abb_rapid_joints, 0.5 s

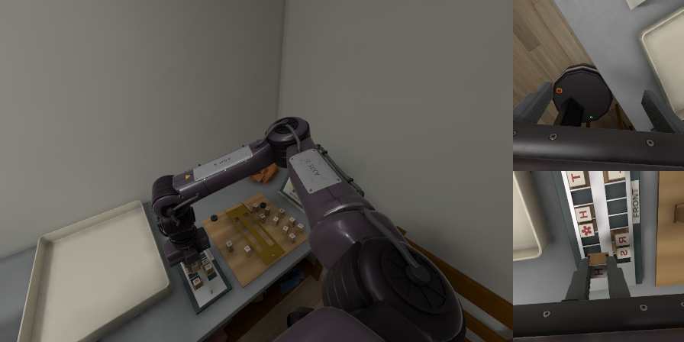R joints 100 40 -114 104 -71 3 -11, 463 -178 92, 0 0 -100, -27 -96 0, 19. L joints 154 42 -146 113 -68 37 -172, 444 268 291, 0 0 -100, 67 -75 0, 110. Torso joints 732. Base. Camera 114 -65 661, 54 -62 -57, -75 -66 0
T_ROB_R: MoveAbsJ [100.3,40.0,-114.3,104.1,-71.0,3.0,-11.1], vmax, fine, tool0;
T_ROB_R: g_MoveTo 18.8;
T_ROB_L: MoveAbsJ [153.9,41.5,-146.3,113.1,-68.2,37.1,-172.4], vmax, fine, tool0;
T_ROB_L: g_MoveTo 110.0;
Set_torso [732.5];
Set_base [0.0,0.0,0.0];

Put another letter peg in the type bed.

T_ROB_R: MoveAbsJ [99.0,37.7,-114.6,103.5,-69.9,2.1,-13.4], vmax, fine, tool0;
T_ROB_R: g_MoveTo 0.0;
Set_base [-0.2,0.0,0.0];
